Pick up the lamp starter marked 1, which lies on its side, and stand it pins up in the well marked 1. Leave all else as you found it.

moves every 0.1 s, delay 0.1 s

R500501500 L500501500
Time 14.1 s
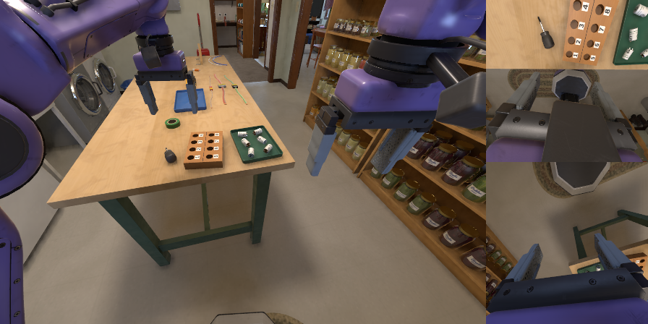C543 R539546296500600500400500496094e607525259 L456552355500600500600500505094e441519275

R499503504500503501500
R498506509499508501500
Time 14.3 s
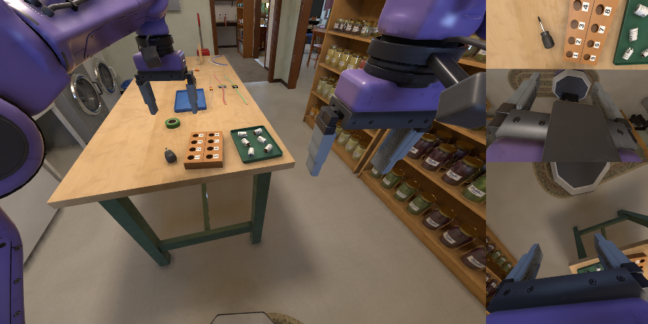C543 R539546296500600500400500496094e607525259 L456552355500600500600500505094e441520275

R496512520499517503500
R493518532498527504460
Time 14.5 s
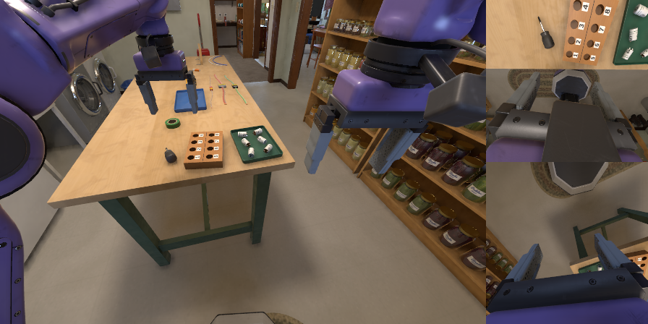C543 R539547298499600499400499501094e607525260 L456552355500600500600500504094e442520276

R491523543498535506460
R490526548497540507474
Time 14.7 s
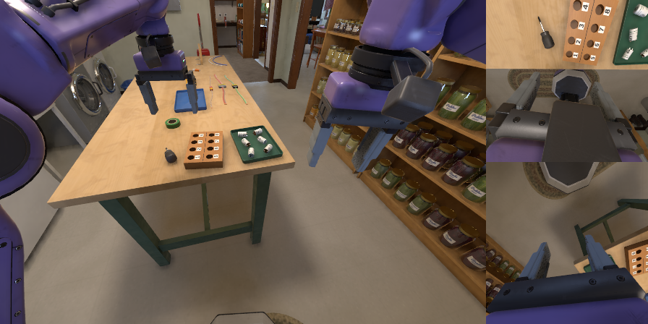C543 R537550304496600499402497518054e606526263 L456552355500600500600500504094e442520276

R489527551497542508500
R489528552498543508500
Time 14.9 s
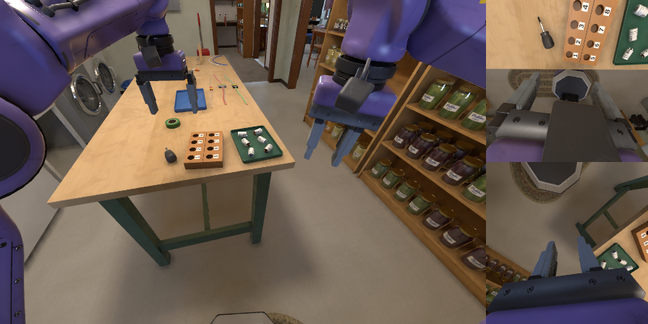C543 R536554312492600498409493541038e606528267 L456552355500600500600500504094e442520276

R489528553498543508500
R490528553498543508500
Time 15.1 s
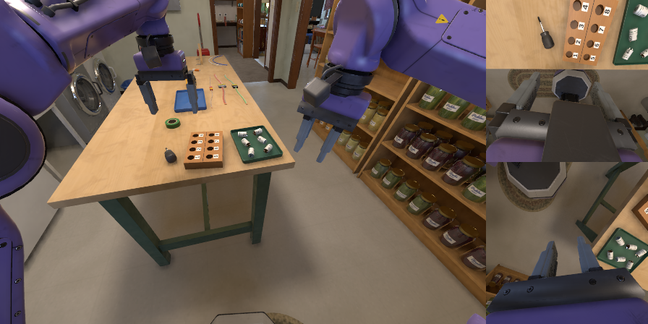C543 R534559321487599499423491563038e604530272 L456552355500600500600500504094e442520276

R490527553498543508500
R490527553498543508500
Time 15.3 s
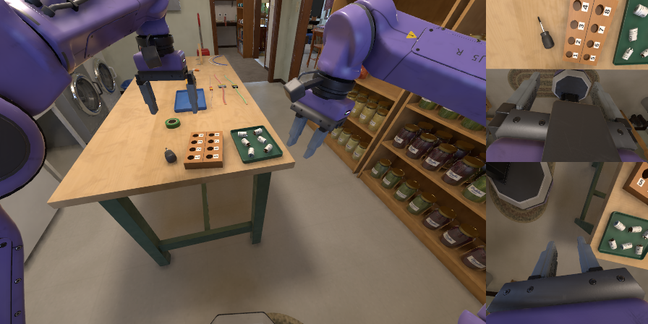C543 R532564330483599501441489580038e603533276 L456552355500600500600500504094e442520276

R490527553498543507500
R490527553498543507500
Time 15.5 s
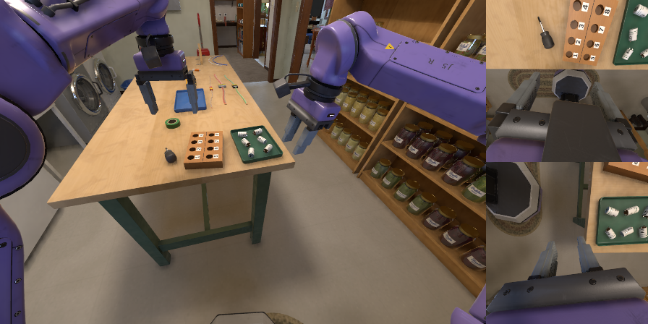C543 R530568339479598504464488593038e601535280 L456552355500600500600500504094e442520276

R490527554498543508500
R490527554498543508500
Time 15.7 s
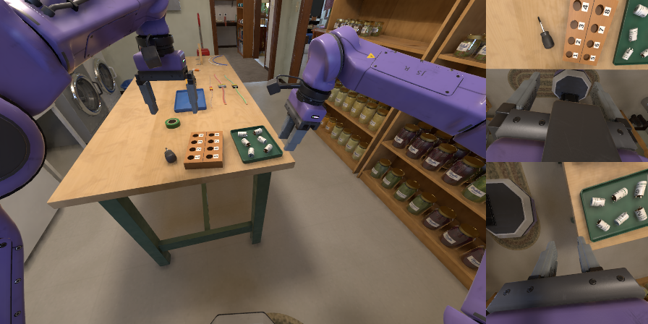C543 R529573349477597508489489599038e599537284 L456552355500600500600500504094e442520276

R491527554498543508500
R491527554498543508500
